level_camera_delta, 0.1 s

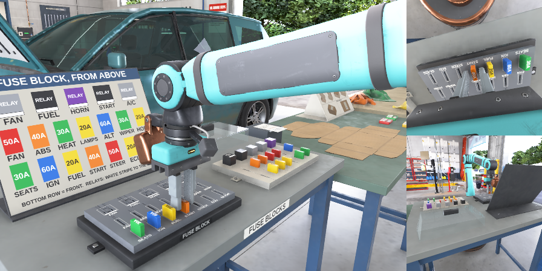R -37 298 563, 0 100 0, -68 0 -73, 24. Camera 354, 0 28 96, 100 -1 0

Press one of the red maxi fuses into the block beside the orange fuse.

R506479508500500500500
